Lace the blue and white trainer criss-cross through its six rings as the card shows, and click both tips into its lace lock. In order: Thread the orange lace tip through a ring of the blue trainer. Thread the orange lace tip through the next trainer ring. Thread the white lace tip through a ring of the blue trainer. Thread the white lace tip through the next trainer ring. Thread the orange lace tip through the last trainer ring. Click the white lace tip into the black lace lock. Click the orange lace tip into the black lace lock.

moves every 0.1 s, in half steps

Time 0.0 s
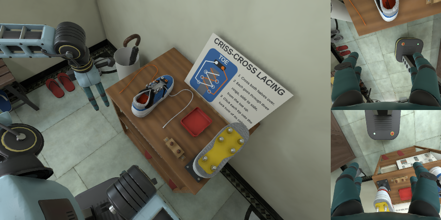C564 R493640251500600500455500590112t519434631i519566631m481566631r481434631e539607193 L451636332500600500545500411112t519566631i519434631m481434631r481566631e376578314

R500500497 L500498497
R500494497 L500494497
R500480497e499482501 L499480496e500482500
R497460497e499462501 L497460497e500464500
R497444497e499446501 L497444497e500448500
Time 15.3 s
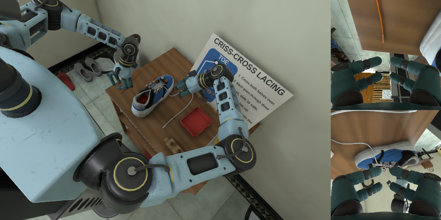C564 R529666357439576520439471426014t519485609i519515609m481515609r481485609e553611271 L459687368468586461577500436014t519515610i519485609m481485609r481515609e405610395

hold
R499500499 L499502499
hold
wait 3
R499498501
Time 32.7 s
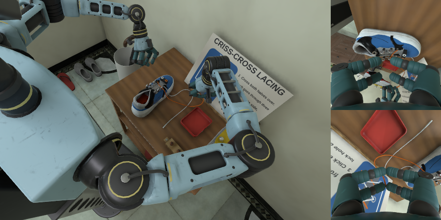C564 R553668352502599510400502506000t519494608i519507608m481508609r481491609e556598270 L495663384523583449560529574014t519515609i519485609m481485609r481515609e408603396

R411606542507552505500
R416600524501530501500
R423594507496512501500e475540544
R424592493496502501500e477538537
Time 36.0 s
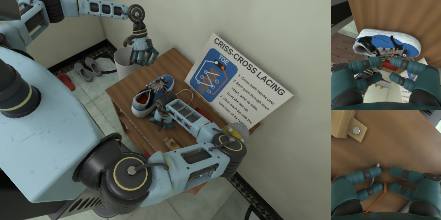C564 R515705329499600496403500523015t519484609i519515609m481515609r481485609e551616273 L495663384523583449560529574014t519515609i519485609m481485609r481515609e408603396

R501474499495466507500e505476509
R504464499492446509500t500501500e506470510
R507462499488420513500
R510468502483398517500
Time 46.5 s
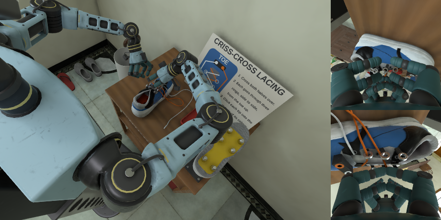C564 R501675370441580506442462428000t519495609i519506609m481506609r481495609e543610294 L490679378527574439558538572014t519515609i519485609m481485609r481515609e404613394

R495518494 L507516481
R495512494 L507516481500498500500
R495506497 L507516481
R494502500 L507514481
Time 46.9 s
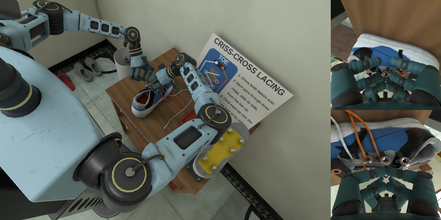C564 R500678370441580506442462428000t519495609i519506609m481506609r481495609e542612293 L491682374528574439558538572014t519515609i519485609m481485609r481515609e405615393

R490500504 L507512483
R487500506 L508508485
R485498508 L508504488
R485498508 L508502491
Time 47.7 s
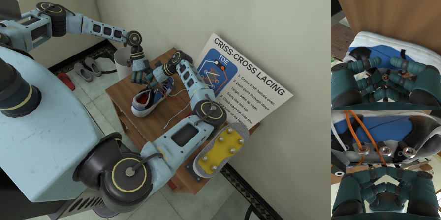C564 R496678373441580506442462428000t519495609i519506609m481506609r481495609e540612296 L493684371528574439558538572014t519515609i519485609m481485609r481515609e407616392

hold
hold
L501496499t500495500i500505500m500505500r500495500
hold
Lt500495500m500505500r500495500
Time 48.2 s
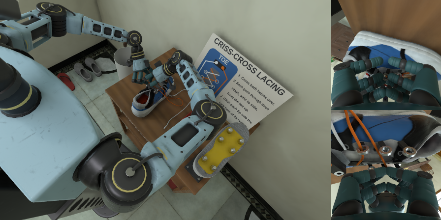C564 R496678373441580506442462428000t519495609i519506609m481506609r481495609e540612297 L494684372528574439558538573006t519511609i519489609m481489609r481511609e407616392

Lt500495500i500505500m500505500r500495500
Lt500495500i500505500m500505500r500495500
Lt500495500i500505500m500505500r500499500
Lt500500499i500501500m500501499r500499499
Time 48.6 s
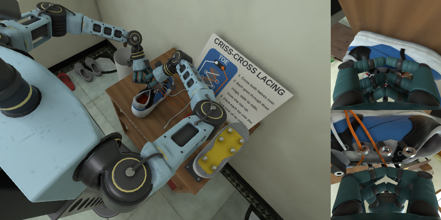C564 R496678373441580506442462428000t519495609i519506609m481506609r481495609e540612296 L494684372528574439558538573000t519506610i519493609m481492610r481509610e407616392

Lt500499498i500502498m500503497r500497497
Li500501498m500502497
Li500502498m500503497r500496497
Li500501499m500502498r500497498
Lm500502499
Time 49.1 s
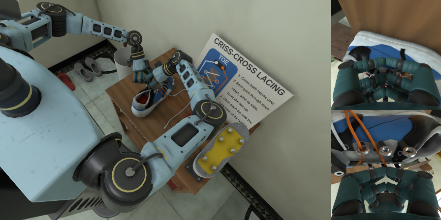C564 R496678373441580506442462428000t519495609i519506609m481506609r481495609e540612297 L494684372528574439558538573000t519506608i519493608m481492609r481509609e407616392

Rt500501498i500497496m500497496r500503496
Rt500495500i500504499m500504499r500496499
Rt500491500i500508500m500509500r500491500
Rt500490501i500509501r500491500
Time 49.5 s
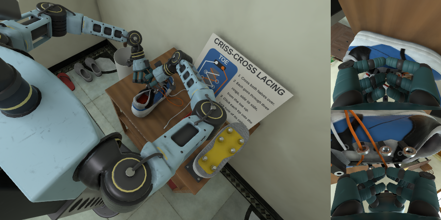C564 R496678373441580506442462428005t519489609i519510608m481511609r481490609e540612297 L494684372528574439558538573000t519506608i519493608m481492609r481509609e407616392

hold
Rt500498500
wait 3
L497498500
L490498504
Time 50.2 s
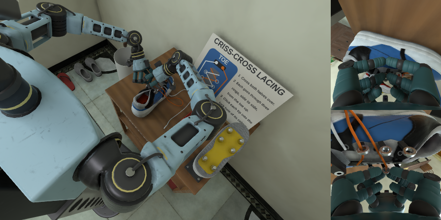C564 R496678373441580506442462428014t519485609i519515609m481515609r481485609e540612297 L494684372528574439558538573000t519506608i519493608m481492609r481509609e407616393

L481498512
R503488500 L471498518
R510474502 L464494526501500499500
R517458504 L458484534513504502500
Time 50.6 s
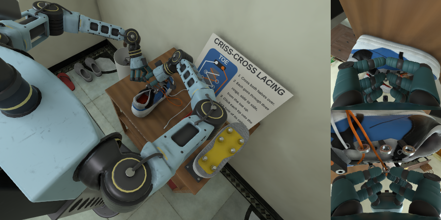C564 R497676373441580506442462428014t519485609i519515609m481515609r481485609e540611297 L490684375528574439557538573000t519506608i519493608m481492609r481509609e404615393

R524450500 L458472540527510506500
R533446489 L458454546542516511500e478440517
R545448473 L460440549553520514500e483426517
R554456455 L460430552560522516500
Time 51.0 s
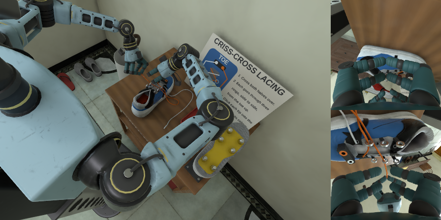C564 R501669373441580506442462428014t519485609i519515609m481515609r481485609e543607294 L483679382523584451561528575000t519506608i519493608m481492609r481509609e398607396

R559464442 L460428552564524518500
R559470437 L460426552561524518500
R558472435 L459424553557522516500
R550476442 L451420560542514514500
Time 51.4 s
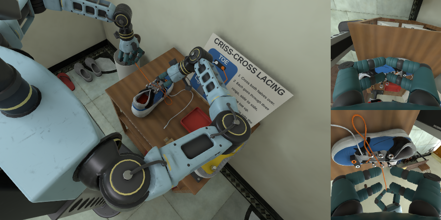C564 R512662362441580506442463428014t519485609i519515609m481515609r481485609e550604283 L475666393509599485570504571000t519506608i519493608m481492609r481509609e395595397

R541480453 L442416565525508510500
R524486470 L435412569511502509500
L432412568507500507500
L432412568507500507500
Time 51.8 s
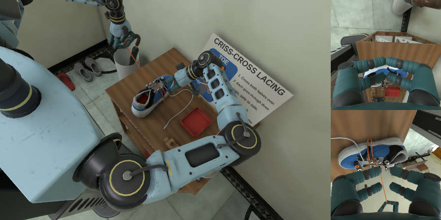C564 R518660356441580506442462428014t519485609i519515609m481515609r481485609e553603277 L465651405504600497572500569000t519506608i519493608m481492609r481509609e387589396

L432414568505500506500
L432412568504500507500
L434414567504500507500e472474490
L440424559504500507500e482474492
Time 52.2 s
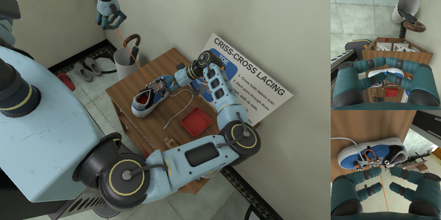C564 R517660356441580506442462428014t519485609i519515609m481515609r481485609e553603277 L454637417501600499572500569000t519506608i519493608m481492609r481509609e380585395

L452438548
R500500497 L470460529503500503500
hold
hold
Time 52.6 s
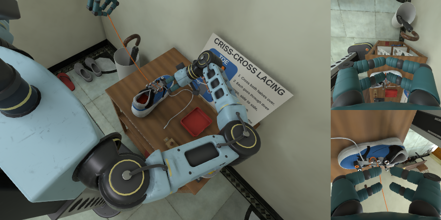C564 R517660356441580506442462428014t519485609i519515609m481515609r481485609e553603277 L448629423499600501572500569000t519506608i519493608m481492609r481509609e377583393

L499498499501500501500
L500498497
hold
hold
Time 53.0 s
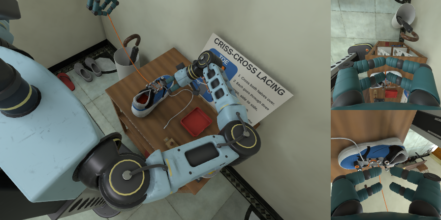C564 R518660356441580506442462428014t519485609i519515609m481515609r481485609e553603277 L448629424499600501572500569000t519506608i519493608m481492609r481509609e378582394

hold
R500500497
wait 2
R497504484504486499500 L513518491500484497500
R493510468508472500500 L529540485499466496500
R490516450514452501500 L550568475499444493500
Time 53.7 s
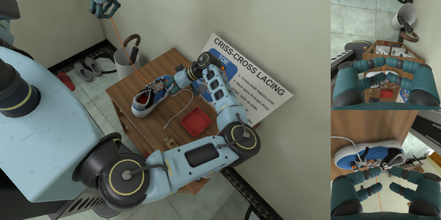C564 R517661353440580502449464422014t519485609i519515609m481515609r481485609e553603277 L450633422500600501564500577000t519506608i519493608m481492609r481509609e378583394

R488522438515440502500 L564584470500430492500
R490524431518432502500 L571594466499422490500
R488526430518430502500 L574596463499418487500
R490526431518430502500 L577598463499416487500
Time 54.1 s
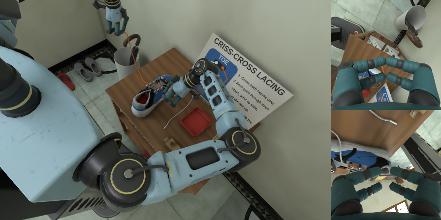C564 R515665342441580488484474405014t519485609i519515609m481515609r481485609e554605274 L463649417504600501523498597000t519506608i519493608m481492609r481509609e385587396

R490528431518430502500e502504493 L579598462499416487500e560528511
R491530436518430502500 L580600464499416487500
R495536440518430502500 L580600464499418487500
R496544447518432502500 L575600460499420487500
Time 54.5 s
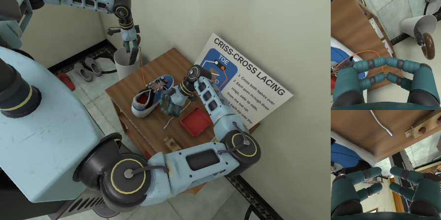C564 R514671331448582474524485404014t519485609i519515609m481515609r481485609e554606272 L476666411509600504475498597000t519506608i519493608m481492609r481509609e396593397

R497554452517434501500 L563602457499424490500
R497570460517438501500 L545602454499446496500
R496582469516442499500 L528604453497472500500
R495592480514446501500 L511604452497492503500
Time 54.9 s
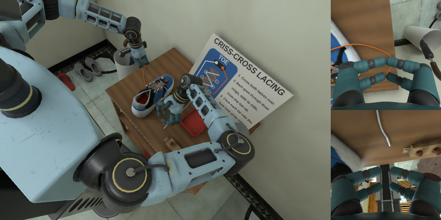C564 R514683325459584465557494418014t519485609i519515609m481515609r481485609e553610273 L484684404509599505448500585000t519506608i519493608m481492609r481509609e406601396

R498594489514450501500 L498600453497498505500
R497584494513456502500 L484588452495500507500
R497568497511464501500 L473574452494500511500e515532490
R499540499507478499500 L466554453494500511500e507520493
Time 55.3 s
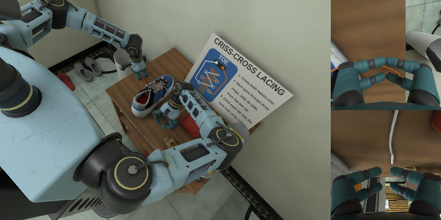C564 R514696324466586461575499433014t519485609i519515609m481515609r481485609e549616278 L482697397505600503447500585000t519506608i519493608m481492609r481509609e411608394

R499520499 L461540457492500512500e502512496
L464526463492500509500
L468520470492500509500
L478512482
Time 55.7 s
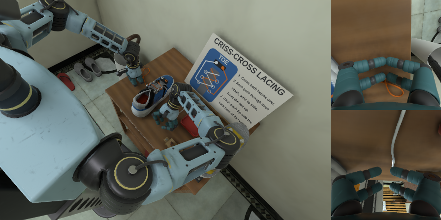C564 R514699324468586461578500437014t519485609i519515609m481515609r481485609e549617279 L475704390498600498447500585000t519506608i519493608m481492609r481509609e410610394

L489506491
hold
hold
L499498499
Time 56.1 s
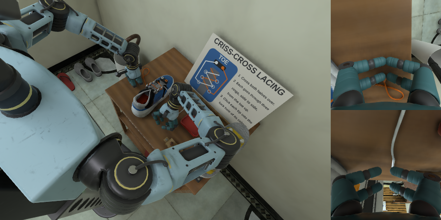C564 R514699324468587461577500437014t519485609i519515609m481515609r481485609e549617278 L475704389497600498447500585000t519506608i519493608m481492609r481509609e410610394

R501498499
R513498494500498500500
R526498490500494500500
R525500489
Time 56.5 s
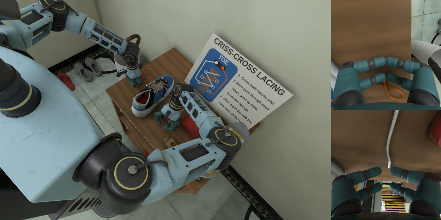C564 R516699323469587460579500438014t519485609i519515609m481515609r481485609e549617278 L475704389497600498447500585000t519506608i519493608m481492609r481509609e410610394

hold
hold
R499498499
hold
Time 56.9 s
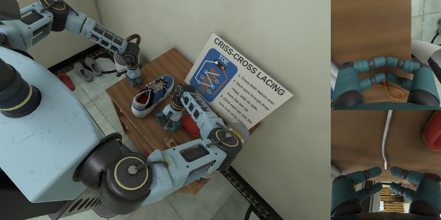C564 R517699322469586460579500439014t519485609i519515609m481515609r481485609e549617277 L475704389497600498447500585000t519506608i519493608m481492609r481509609e410610394

hold
hold
Lt500501500i500500499m500501499r500498499
Lt500504500i500497500m500498499r500501499
Lt500507501i500493501m500494500r500505500
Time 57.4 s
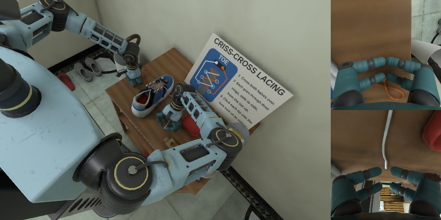C564 R517699322469587460579500439014t519485609i519515609m481515609r481485609e549617277 L475704389497600498447500585001t519509608i519492608m481491609r481509609e410610394

Lt500507501i500493501m500494500r500506500
Li500494501m500494501
Lm500497500
hold
hold
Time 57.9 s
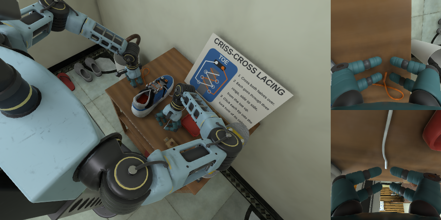C564 R517699322469587460579500439014t519485609i519515609m481515609r481485609e549617277 L475704389497600498447500585014t519515609i519485609m481485609r481515609e410610394

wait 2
L499492499499506499500
L499482499499516496500
L497462500495536488500
L494442503491560481500
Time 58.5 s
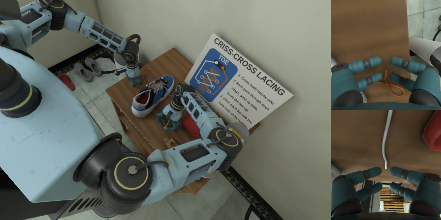C564 R518699322469586460579500439014t519485609i519515609m481515609r481485609e549617277 L475702389499600497455502589014t519515609i519485609m481485609r481515609e408609395

R499504499 L491420505487584474500
R497512494501502499500 L485402508485606468500
R497518494 L487394509482622462500
R497520494 L488392511481630461500
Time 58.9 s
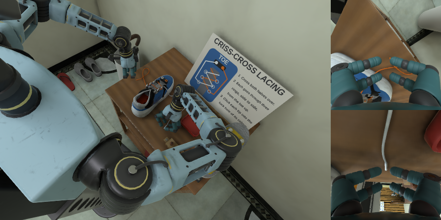C564 R517700322469587461579500438014t519485609i519515609m481515609r481485609e549617277 L473689390510599488501512599014t519515609i519485609m481485609r481515609e396603396

R499516496 L494412508484608466500
L498444504489568478500
hold
hold
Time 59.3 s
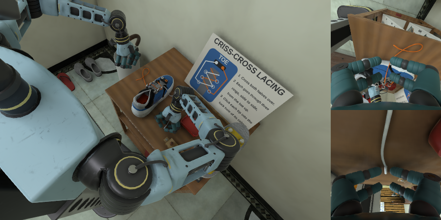C564 R517702322470587461579500438013t519485609i519515609m481515609r481485609e549618277 L473675391516594471558515580014t519515609i519485609m481485609r481515609e391601396

hold
Rt500499501
Rt500505500i500495500m500495499r500505500
Rm500495500
Rm500495500
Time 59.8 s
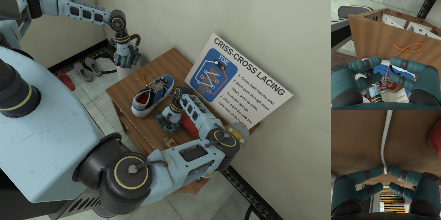C564 R517702322470587461579500438007t519489609i519512609m481512609r481488609e549618277 L473675391516594471558515580014t519515609i519485609m481485609r481515609e391601396

R499500499t500505500i500495500m500495500r500505500
Rt500505500i500495500m500495500r500505500
Rm500495500r500505500
Rm500498500r500502500
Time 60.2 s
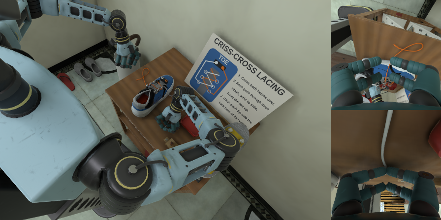C564 R517702322470587461579500438000t519494609i519507609m481507609r481493609e549618277 L473675391516594471558515580014t519515609i519485609m481485609r481515609e391601396

Rt500503498i500496497m500495497r500505497
Rr500504497
Ri500496498
R499500499i500496498m500495497r500505497
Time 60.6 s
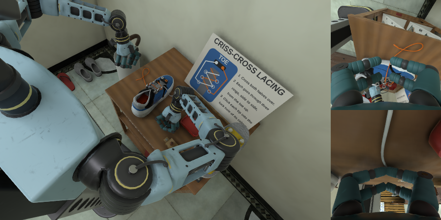C564 R517702322470587461579500438000t519495608i519506608m481506609r481494609e549618277 L473675391516594471558515580014t519515609i519485609m481485609r481515609e391601396

Rt500503498i500495497m500495496r500505496
Rm500494496r500506496
R500502497t500504497i500494496m500494495
Rm500493495r500507495
R500500497i500493495
Rt500505496i500492494m500492494r500508494
hold
Rt500506496i500491494m500491493r500509493
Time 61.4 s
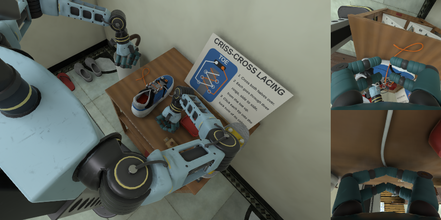C564 R517702322470587461579500438000t519495608i519506608m481505609r481495608e549618277 L473675391516594471558515580014t519515609i519485609m481485609r481515609e391601396

Ri500491493
Rt500507495i500490492m500490492r500510492
Ri500489492
Rt500507494i500489491m500489491r500511491
hold
Rt500508494i500488490m500488490r500512490
Rt500508493m500488489
R499496499t500509493i500487489m500487489r500513489 L520498495489500494500
R499488499i500486488m500487488 L559498491467500481500
R503476506499508501500 L590500487453498472500
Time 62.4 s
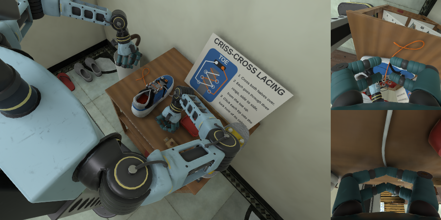C564 R517702322470587461579500438000t519495608i519506608m481505608r481495608e549618277 L474675391517593468558517580014t519515609i519485609m481485609r481515609e393602396

R512464519496518501500 L597506486451494472500
R520456538493534501500 L579514483463494477500
R529452554489548499500 L549522477
R534452566487556498500 L529528472
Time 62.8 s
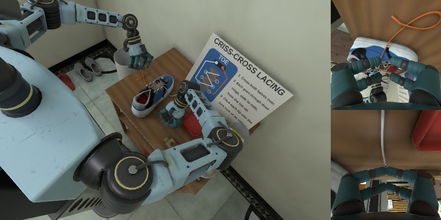C564 R520695327463585464567498426000t519495609i519506609m481505608r481495608e549616278 L491677387531577445560529575014t519515609i519485609m481485609r481515609e404611395

R537452572487560498500 L517532471
R537454574487562498500 L511528477499500499500
R537454574489562499500 L508518485
R533456573489562499500
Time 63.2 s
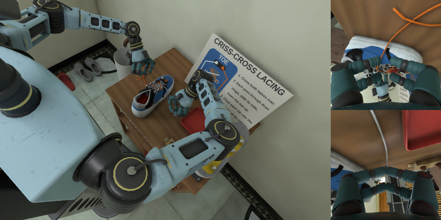C564 R526688339453583471541491409000t519495609i519506609m481505608r481495608e547614284 L493681384532576444560529574014t519515609i519485609m481485609r481515609e406614393

R524456572487562498500
R510462569487562498500
R496466562487562498500
R483470556489562497500
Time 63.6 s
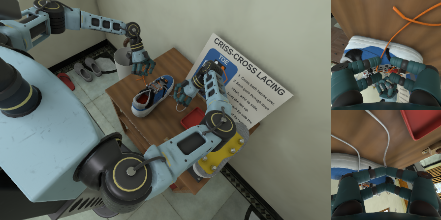C564 R529681353445582485501482402000t519495609i519506609m481505608r481495608e545613289 L493682383532576444560529574014t519515609i519485609m481485609r481515609e406614393

R473474551487562498500
R465476550489562499500
R458478549489562499500
R453480547489562499500
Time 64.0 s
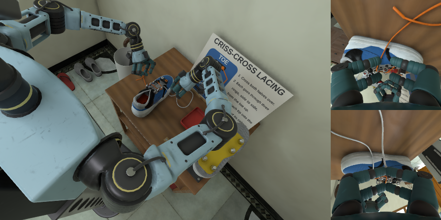C564 R524677362443582499466475409000t519495609i519506609m481505608r481495608e545612289 L493682383532576444560529574014t519515609i519485609m481485609r481515609e406614393

R451484544489560499500
R444490542492548500500
R432498541
R427504538499512499500
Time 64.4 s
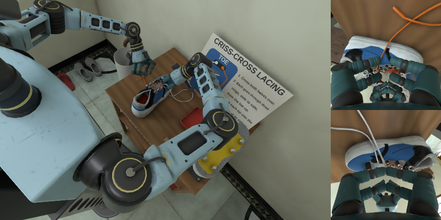C564 R515675370445583511441471425000t519495609i519506609m481505608r481495608e545611290 L493682383532576444560529574014t519515609i519485609m481485609r481515609e406614393

R430506533
R449506521
R471504510
hold
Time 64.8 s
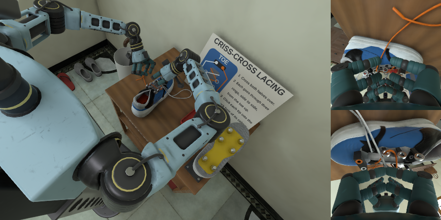C564 R506676375445583512440471426000t519495609i519506609m481505608r481495608e541612294 L493682383532576444560529574014t519515609i519485609m481485609r481515609e406614393

R499498499501500501500
R500498497
hold
hold
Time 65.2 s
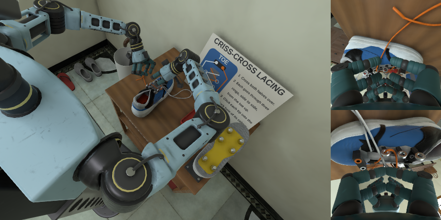C564 R505676376445583512440471425000t519495609i519506609m481505608r481495608e541612294 L493682383532576444560529574014t519515609i519485609m481485609r481515609e406614393

R497508494 L500502494
R496518493 L503506492
R495524491 L505510488
R496522493 L508512485
